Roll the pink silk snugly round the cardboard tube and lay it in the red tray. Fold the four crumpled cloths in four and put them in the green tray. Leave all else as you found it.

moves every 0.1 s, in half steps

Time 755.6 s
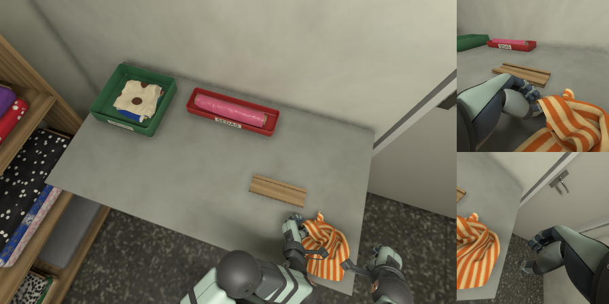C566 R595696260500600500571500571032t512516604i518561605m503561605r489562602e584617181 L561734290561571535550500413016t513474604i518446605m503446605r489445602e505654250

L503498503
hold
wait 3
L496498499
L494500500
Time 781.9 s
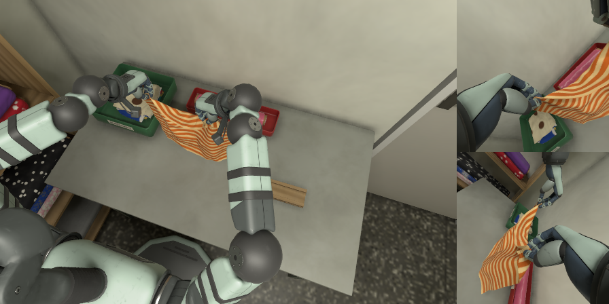C566 R485658346496600503423495564000t515537602i518549605m503548605r489544602e511625258 L442657365509599511466513407000t512462603i519455605m504455604r489459602e375615292

hold
hold
hold
hold
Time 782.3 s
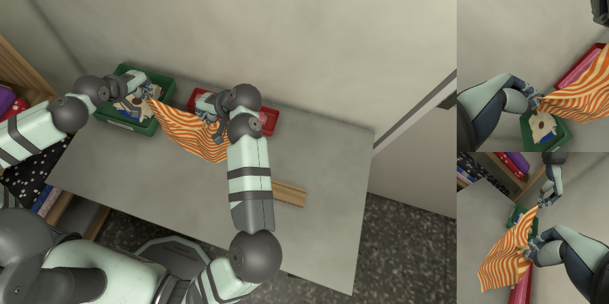C566 R485658346496600503423495564000t515537602i518549605m503548605r489544602e511625258 L442657365509599511466513407000t512462603i519455605m504455604r489459602e375615292

hold
hold
R495504486500498500500 L493502488e490502506
R490510475500496500500 L488506474e475504508
R485514461500496500500 L481508460e463506507
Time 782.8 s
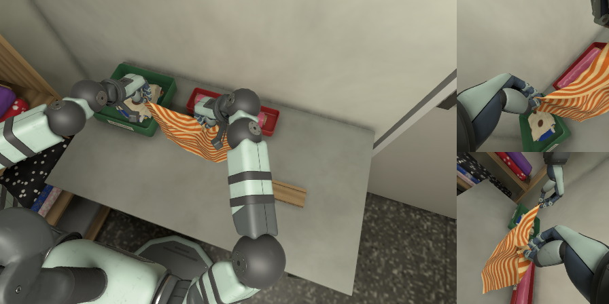C566 R484660342495600503422495562000t515537602i518549605m503548605r489544602e512625256 L441659361509599511466514407000t512462603i519455605m504455604r489459602e372615292

R484516450500494500500 L476510450e456508509
R482518448500492500500 L474510448e454510511
R484522450500492500500 L476514450e457512514
R486530457500494500500 L478520455500500500500e464514518
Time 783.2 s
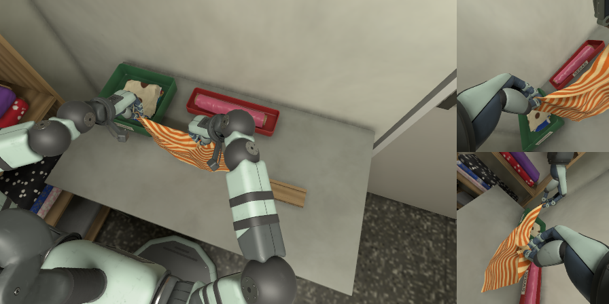C566 R480665331495600503419495558000t515537602i518549605m503548605r489544602e516625247 L435662350509599512466514407000t512462603i519455605m504455604r489459602e362617294

R489536464 L482526464e470516519
R494540476500498500500m501497499 L489534479e481516526
R499542489 L494538490e490518532
R504542509498498501500 L500538508
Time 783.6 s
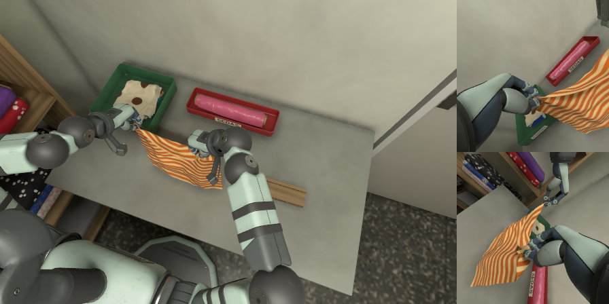C566 R480674328495600503418494557000t515537603i518549605m504547605r489544602e520626243 L433669347509599512466514407000t512462603i519455605m504455604r489459602e357621299

R508540525496496501500 L507538522
R514536535496494501500 L512536532
R514532541497494503500 L513534538
R516532543497496503500 L514532541
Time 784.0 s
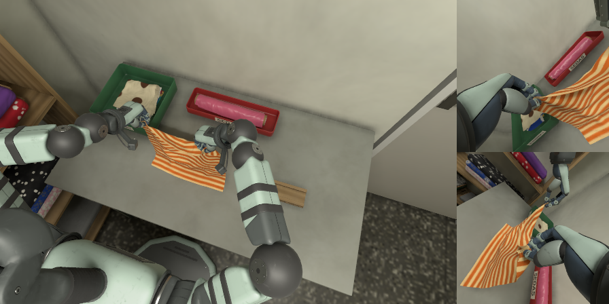C566 R483682336493600499416495554000t515537603i518549605m504547605r489544602e520629252 L436677355509599511466514407000t512462603i519455605m504455604r489459602e360623305

R516530543498496501500 L514532541
R514530541 L514532541502500499500
R514530541500498500500 L512532540
R514528543 L512530540502500499500
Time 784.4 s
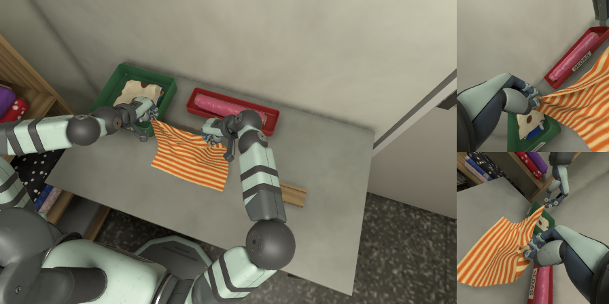C566 R486688345493600498415495552000t515537603i518549605m504547605r489544602e519634263 L439684363510599512466514407000t512462603i519455605m504455604r489459602e364626312

R516528543502498500500 L514530543502500499500
R516530543502496499500 L516532543502500499500
R516530543 L514532541502500499500
R516528543 L514530541502500499500
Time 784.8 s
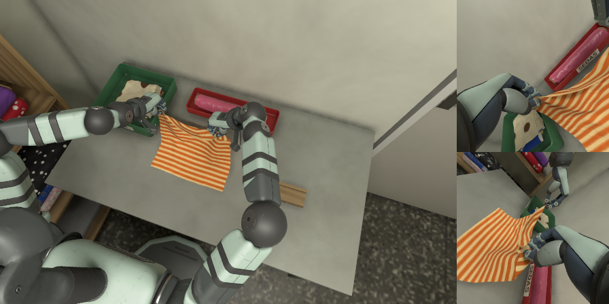C566 R490695355493600498414495550000t515537603i518549605m504547605r489544602e517640273 L443691373510599513466516407000t512462603i519455605m504455604r489459602e369631317

R514528541500498500500 L514530543504500499500
R514528541502498499500 L514532541
R514530543 L514532541502500499500
R514528543502500499500 L514530541
